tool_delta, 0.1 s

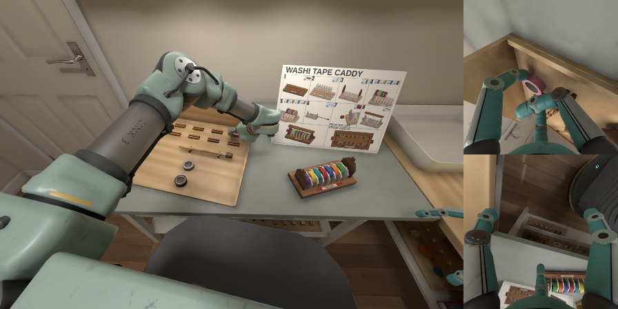R 514 446 101, 0 100 0, -98 0 20, 142, tips 0 -82 147, 71 41 147, -71 41 147. L 31 526 552, -30 78 55, 37 63 -68, 44, tips 0 -29 102, 27 -15 148, -27 -14 147. Base. Head 12 50. Camera 548, 0 76 65, 100 0 0

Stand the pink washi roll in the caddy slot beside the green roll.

R500500500500500500500 L511495467493501491485t500500501i494501499m506501499 B500500500
